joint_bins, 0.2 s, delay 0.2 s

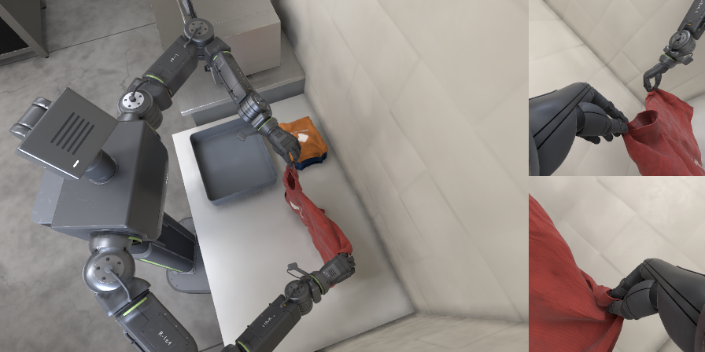R joints 66 51 -92 90 -53 -12 129, 642 -155 286, 54 35 -76, 64 41 64, 0, tips 11 34 105, 18 42 105, 1 41 106, -10 38 102, -23 40 92. L joints 87 68 -97 129 41 -21 45, 486 110 403, 35 -37 -86, -59 63 -51, 0, tips 14 -38 105, 19 -45 106, 2 -39 106, -10 -38 102, -23 -40 91. Torso joints 897. Base. Camera 441 -277 1208, -4 40 -92, 100 -1 -5

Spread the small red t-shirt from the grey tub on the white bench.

125 131 127 131 126 127 128 0 128 128 128 128 128 128 128 128 128 128 128 128 128 128 128 121 128 129 131 117 129 133 0 128 128 128 128 128 128 128 128 128 128 128 128 128 128 128 128 128 128 128
